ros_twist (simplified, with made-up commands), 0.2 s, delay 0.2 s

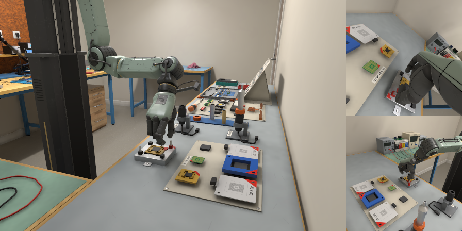R 498 -178 57, 2 0 -100, 3 -100 0, 28, tips 22 24 129, 22 88 131, 8 52 88, -13 49 78. Base. Camera 798 -861 381, -35 89 -30, 93 37 0

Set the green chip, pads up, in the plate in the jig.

twist: {linear: {x: 0.191, y: 0.005, z: -0.052}, angular: {x: -0.01, y: 0.02, z: 0.00}}
gripper: {position: 0.028}
thumb: {thumb_x: 0.000, thumb_y: 0.000, thumb_z: 0.000}
index: {index_x: 0.000, index_y: 0.000, index_z: 0.000}
middle: {middle_x: 0.000, middle_y: -0.001, middle_z: 0.007}
ring: {ring_x: 0.000, ring_y: 0.000, ring_z: 0.000}
cmd_vel: {linear: {x: 0.000, y: 0.000}, angular: {z: 0.00}}
